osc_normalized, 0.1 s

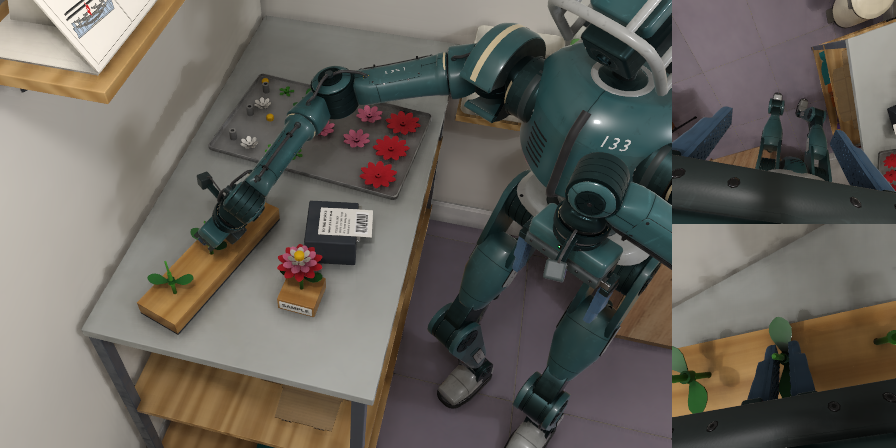R 575 -499 96, 14 -55 -82, -96 -26 1, 12. L 390 147 400, 0 0 -100, 0 -100 0, 110. Base. Camera 997 346 1197, -44 -47 -76, -73 68 0

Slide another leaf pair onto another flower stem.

[0.000, 0.000, 0.000, 0.000, 0.000, 0.000, 1.00, 0.000, 0.000, 0.000, 0.000, 0.000, 0.000, -1.00, 0.000, 0.000, 0.000]
